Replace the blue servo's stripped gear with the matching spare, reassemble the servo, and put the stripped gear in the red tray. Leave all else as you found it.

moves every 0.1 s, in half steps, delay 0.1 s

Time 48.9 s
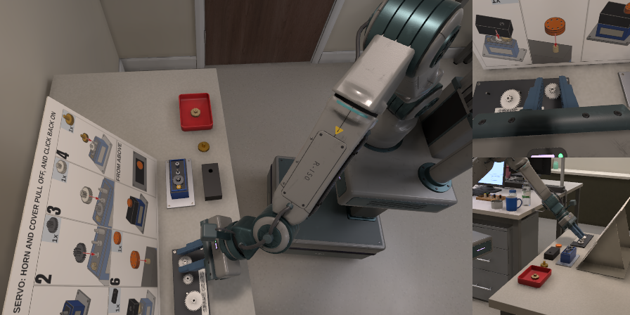C560 R488659276427567486482500598024e568560336

R500512502
R502520502
R500522500
R500516500
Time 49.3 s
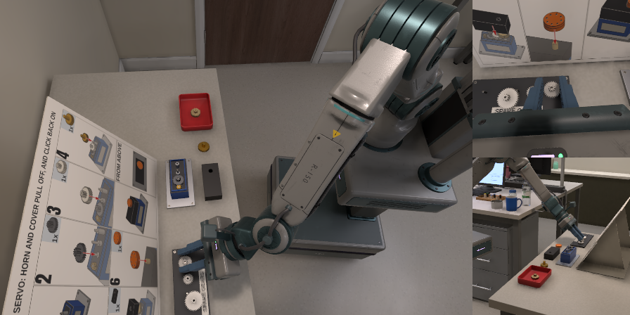C560 R488662276427567486482500598024e567561335

hold
hold
hold
R500500500500500500476
hold
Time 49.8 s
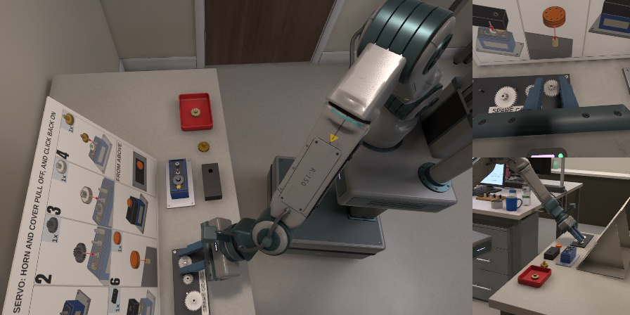C560 R488664276427567486482500598024e566562334

hold
hold
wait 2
R500494500
R500486500
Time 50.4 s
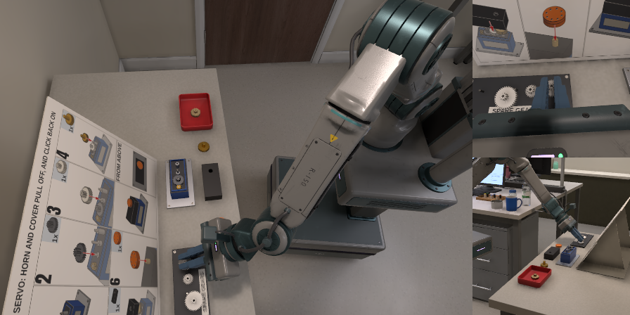C560 R488664276427567486482500598008e566562334

R500476500
R500470504
R497470522500508500500
R492470544500518500500
